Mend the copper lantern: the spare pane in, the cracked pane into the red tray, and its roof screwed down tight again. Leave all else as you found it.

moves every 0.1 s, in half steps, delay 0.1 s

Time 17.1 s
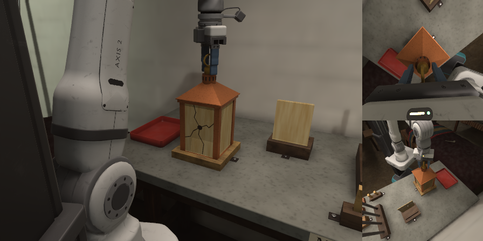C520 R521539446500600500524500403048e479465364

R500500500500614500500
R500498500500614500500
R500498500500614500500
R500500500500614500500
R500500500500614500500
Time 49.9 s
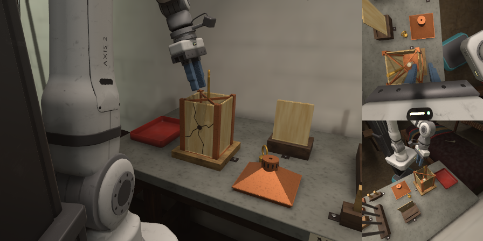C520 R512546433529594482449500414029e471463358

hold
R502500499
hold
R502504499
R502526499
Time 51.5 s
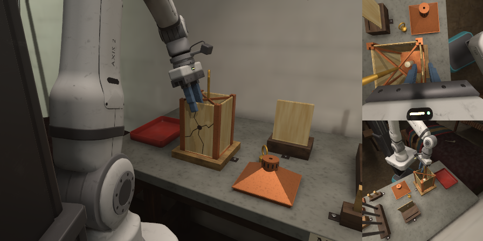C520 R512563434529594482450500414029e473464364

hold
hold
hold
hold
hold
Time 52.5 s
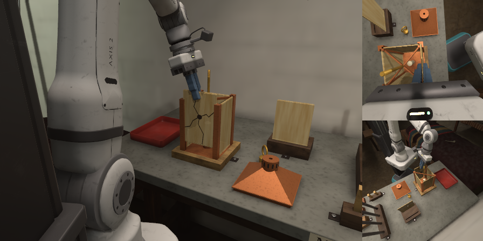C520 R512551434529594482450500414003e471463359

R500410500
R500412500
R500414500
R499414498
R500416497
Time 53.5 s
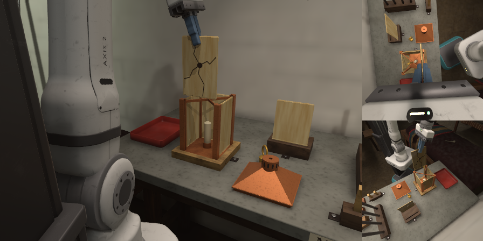C520 R512517434529594482450500414003e470462354

hold
hold
R478488514506500498500
R454478532510500494500
R433476558515500493500
R426484577515500493500
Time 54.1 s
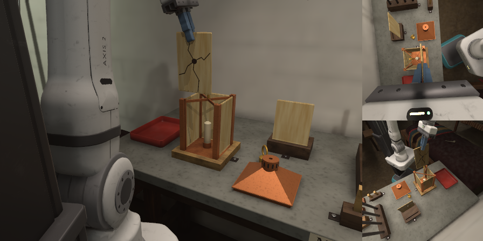C520 R504514439533594488450507414003e468462355

R427496592516500491500
R428506597518500490500
R435520596518500490500
R439536595518500490500
R447554591518500490500
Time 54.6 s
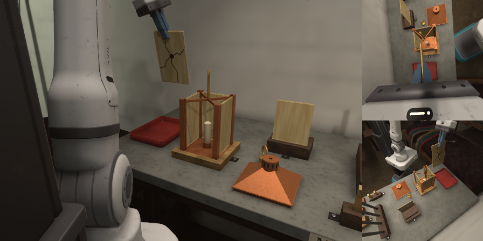C520 R487517463541591501451523416003e465466369

R455568586518500490500
R466582577518500490500
R477594568518500490500
R487602556518500490500
R496606548518500490500
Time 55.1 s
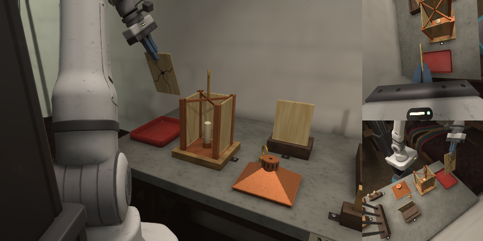C520 R479535480548587513453538420003e461470379

R503610537518500490500
R508606528516500491500
R510588518513500494500
R509564511510500494500
R507534505
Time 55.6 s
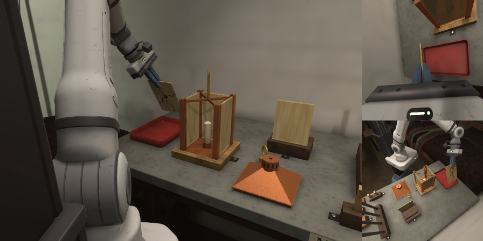C520 R480560488554581524456551426003e459474388

hold
hold
hold
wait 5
R500516497
R502532496501498502500
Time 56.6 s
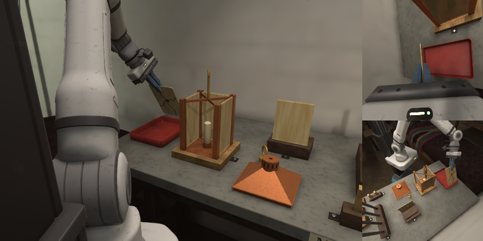C520 R480563488555580525457553427003e459475390

R500540497
R502534499
R500526500
R500520500500500500510
R500510500500500500509
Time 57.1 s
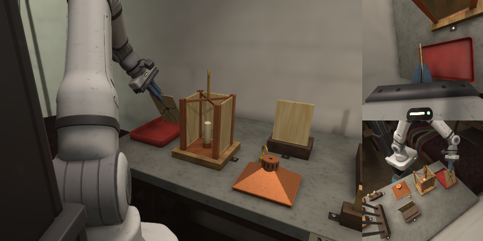C520 R481571488554580526457553427003e459477392

hold
hold
R499502498500500500510
R496516493
R491530484500500500518
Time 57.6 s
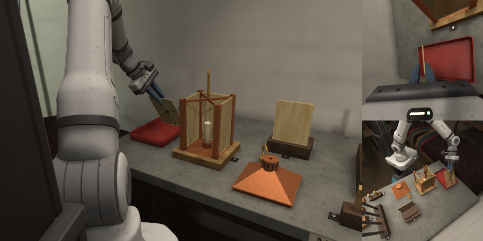C520 R480573488554580526457553427018e458477393

R487542479
R485548476502500499505
R485552473
R485554473500500500500
R486554475
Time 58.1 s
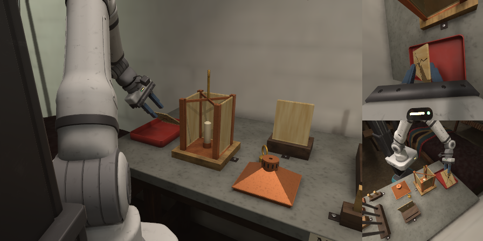C520 R477585481555580526457553427036e456479395

R485554476
R485552476
R483548475
R485534473
R486518475
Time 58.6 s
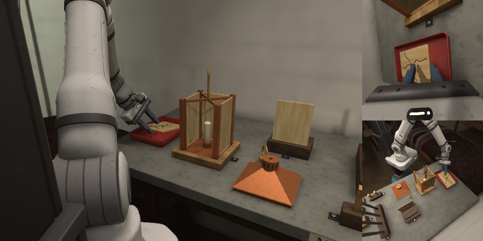C520 R473597476555580526457553427036e454481398

R491504484
hold
hold
hold
R500472500
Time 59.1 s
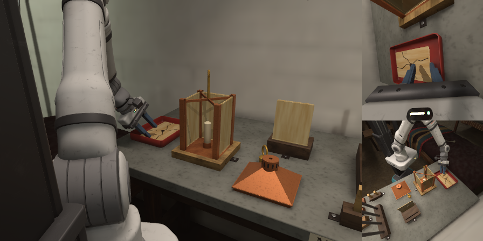C520 R472598473554580526457553427036e453481397

R502444499
R504418499498500501500
R511410501494500502500
R527402503491500505500
R545398500490500506500
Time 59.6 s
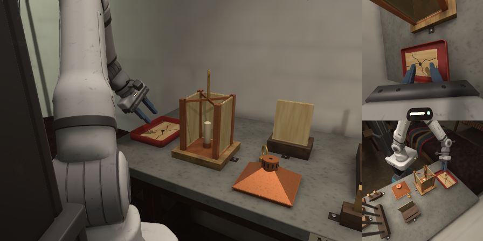C520 R474579473553581524456550425036e456474387

R563402496488500508500
R576412493487500506497
R586422489487500506500
R595432487488500505500
R599440486490500506500
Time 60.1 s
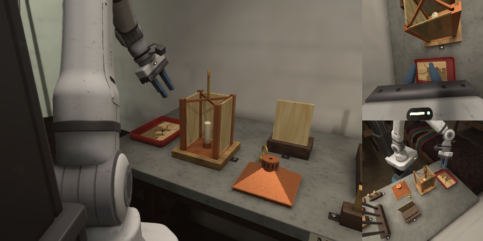C520 R491560472548586516454540421033e463469379

R603448485490500506500
R606454482487500506500
R609460480488500505500
R609464480488500505500
R611470478488500505500
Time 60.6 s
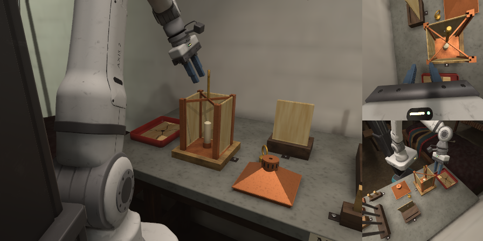C520 R517548468543590507452530418033e472468376

R612474477487500506500
R612478474488502505500
R614482473490502506500
R614486473490500506500
R614492470490500506500
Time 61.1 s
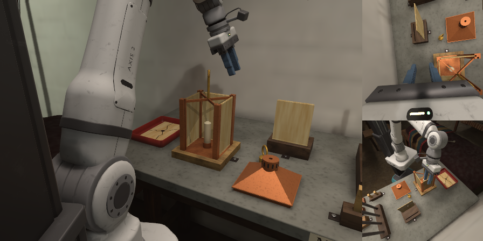C520 R549541461537593497450517415033e486472380

R613498469488500505500
R612504467488500505500
R610512466488500505500
R602524459488500505500
R591536456488500505500
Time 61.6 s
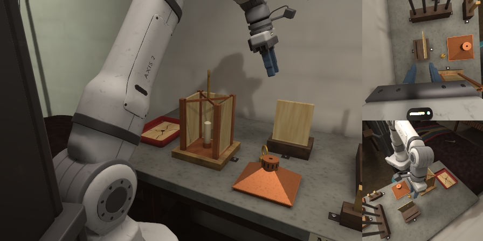C520 R574543453532594489449507414033e498478384

R563542459491500505500
R535540467494500502500
R511526482
R503510495
R500500500500500500500
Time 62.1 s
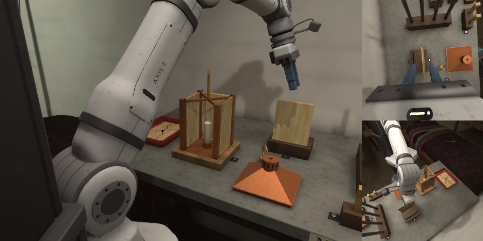C520 R586551446530594483449501414033e507483386

hold
hold
R502524499
R503548497
R504566499
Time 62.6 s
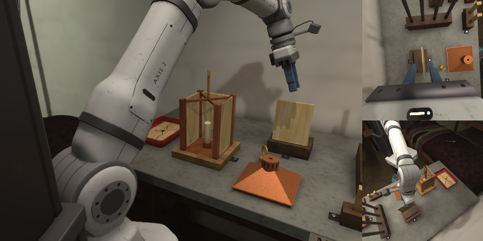C520 R586554445529594483449500414033e507483386

R503562500
R500548500
R500532500
R500516500
R500506500
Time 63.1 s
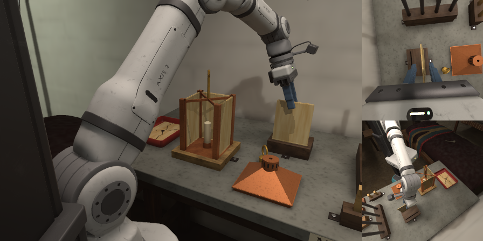C520 R586567445530594483449500414033e509486388

hold
R499498498500500500467
hold
hold
hold
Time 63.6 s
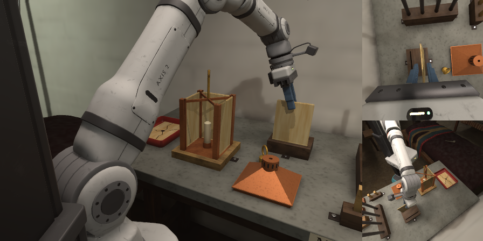C520 R586567445530594483449500414017e509486388

hold
hold
R501500502500500500500
hold
hold
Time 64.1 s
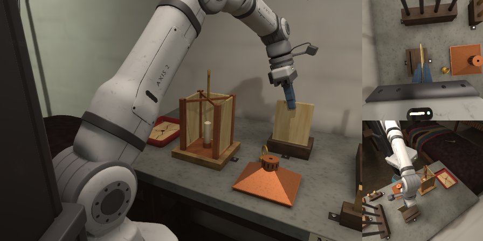C520 R586567445529594482449499414003e509486388

R501476502
R500450500
R497426497
R492420491
R478410484
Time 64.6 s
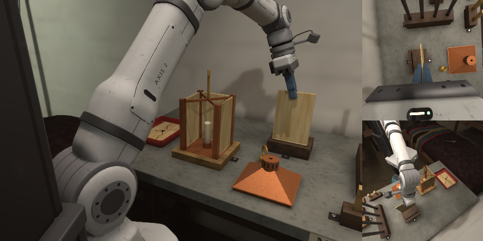C520 R586556445529594483449500414003e508484386

R462400477
R445398473
R432406474
R421416473
R414422474
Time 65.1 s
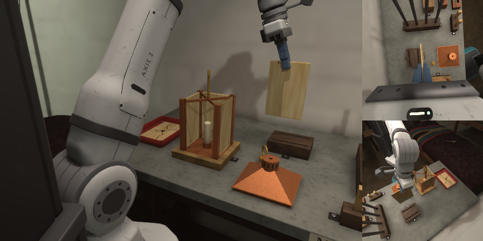C520 R574533439530594483449500414003e499475378

R407428475
R403434476
R398442477
R395448480
R392456482
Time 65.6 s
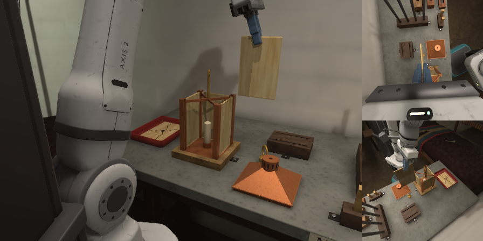C520 R550516433530594483450500414003e483466366

R389462485
R386474487
R387486495498500501500
R397508507
R417530517
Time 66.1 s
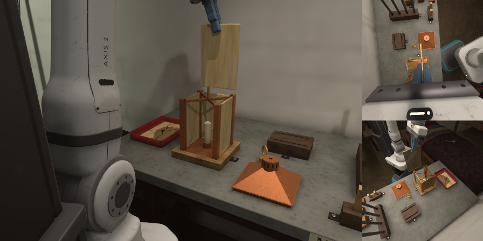C520 R519509431530594483450500414003e471462353

R448544519
R475544517
R491530511
hold
hold
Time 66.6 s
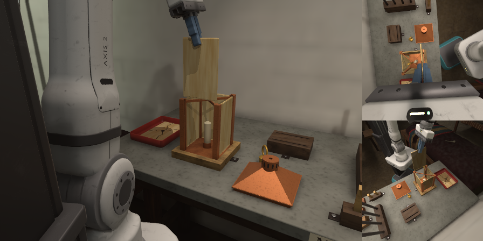C520 R512518434529594482449499414003e470462354

hold
hold
R501506502
R501514502
R501520502
R500518500
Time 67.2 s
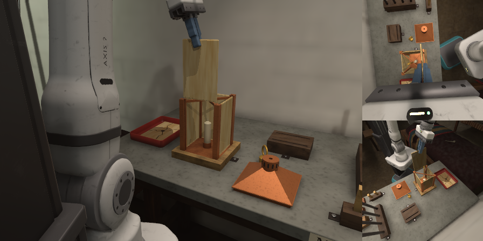C520 R512520434529594482449500414003e470462354

hold
hold
R500500500
hold
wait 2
R500526500
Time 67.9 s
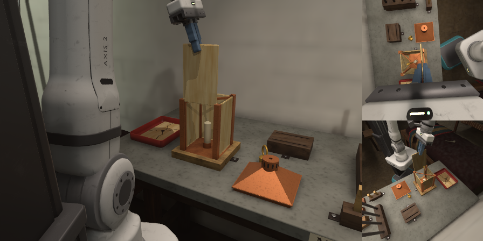C520 R512522434529594482450499414003e470462355

R500554500
R500576500
R500582500
R500586500
R500588500
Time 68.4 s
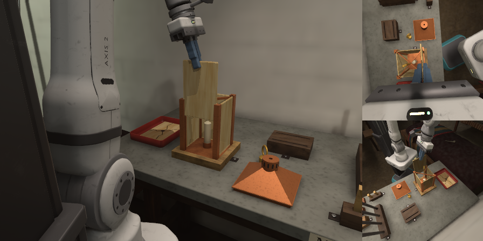C520 R512537434529594482449499414003e471463357

R500586500
R501584502
R501572502
R501558502
R501540502
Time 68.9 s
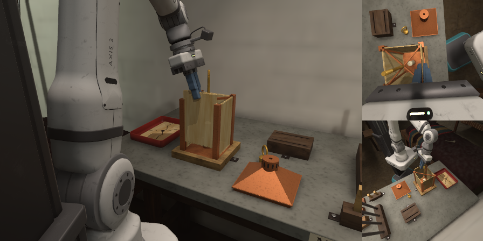C520 R512556434529594482449499414003e472464362

R501528502
hold
hold
hold
R501500502500500500519
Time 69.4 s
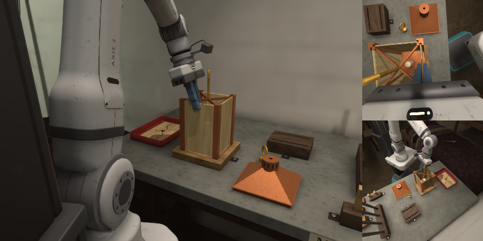C520 R512563434529594482449499414003e473464364

hold
hold
hold
R499498498
hold
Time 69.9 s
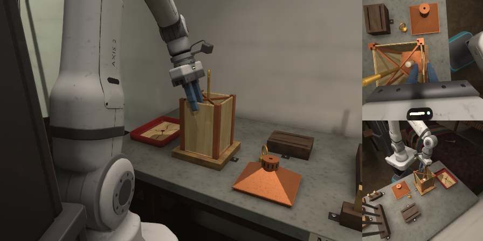C520 R512563434529594482449499414022e473465365

R499484498
R500460500
R500440497501500502503
R499434490
R509444474503500503510
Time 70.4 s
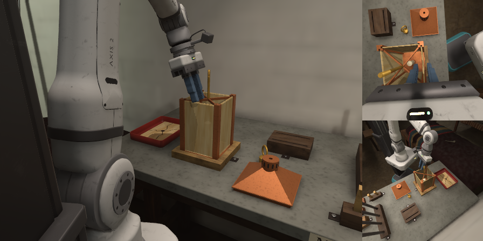C520 R512555434529594483449500414025e472464362

R528464452504502507500
R549486434506504510511
R565504425508504512500
R574518423508504512512
R579528426509504513500
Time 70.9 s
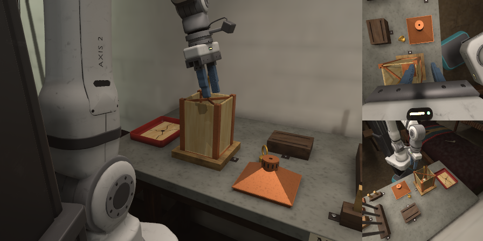C520 R524550418520597488447500415052e471461348

R582534432508504512510
R580540436508504512500
R581550444508504512500
R582558451508504512500
R578566462508504512500
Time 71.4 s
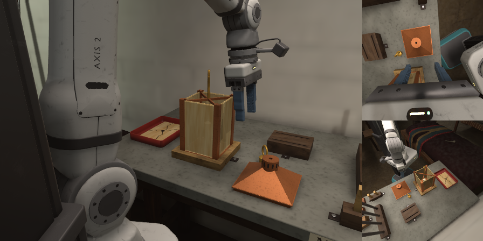C520 R543559404509599494445500417062e475462348

R570574477508504512500
R556572491508504509500
R539560503505504506500
R519540507504502505500
R507518505
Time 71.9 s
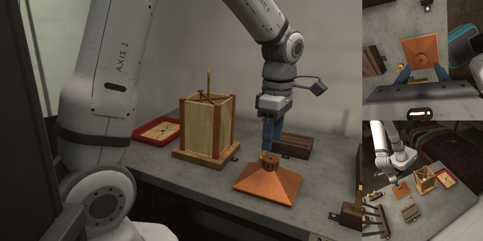C520 R557576400500600500442500419062e491465355

R501504502
hold
hold
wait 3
R498500501
hold
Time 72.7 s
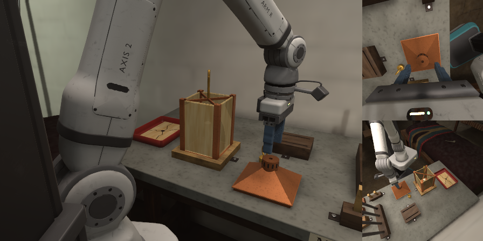C520 R557577400500600500442500419062e493466357

hold
hold
R500522500
R500542503
R500556503
R498550501
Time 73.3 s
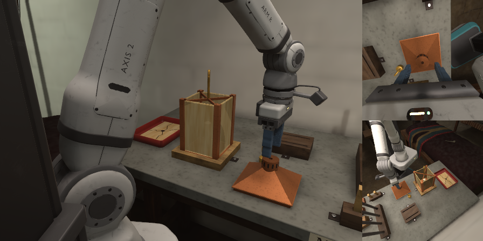C520 R557583401500600500442500419062e496468359

R500540500
R500528500
R500514500
hold
R500500500
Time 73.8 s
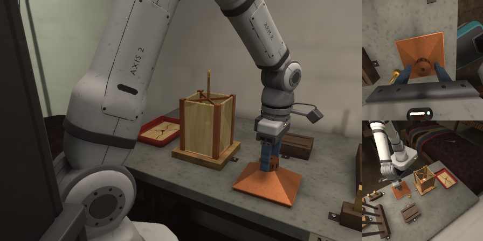C520 R557590401500600500442500419062e499469361

R500500500500500500460
R500500500500500500460
R500500500500500500460
R500500500500500500460
R500500500500500500460
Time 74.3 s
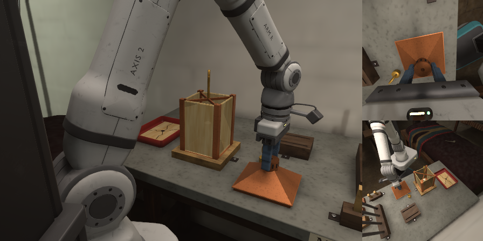C520 R557590401500600500442500419041e499469361

R500500500500500500490
R500500500500500500490
R500500500500500500490
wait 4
R500470500
R500440500
R500408500
R498394501
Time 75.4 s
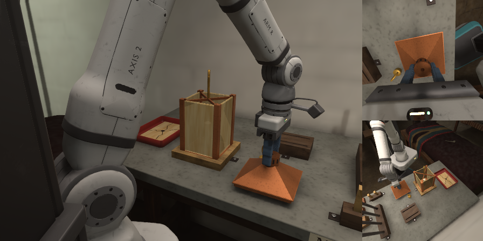C520 R557583401500600500442500419041e494467358

R495384507
R489382509
R486384515
R483386520
R478388530
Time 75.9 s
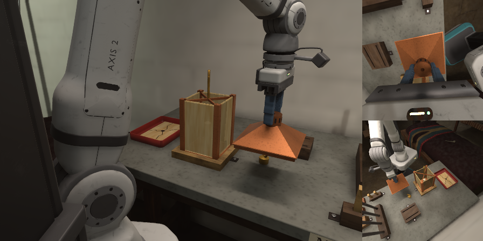C520 R555557402500600500442500419041e485464352

R470392536
R463398545
R458404552
R450412562
R445422568
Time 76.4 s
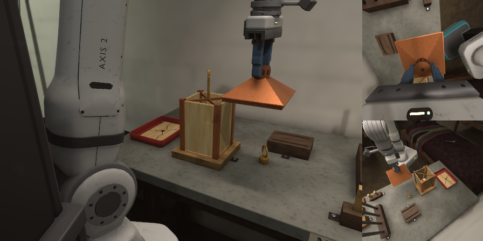C520 R546529414500600500442500419041e478462350

R439434574
R436446579
R433460584
R431474589500502500500
R434496583
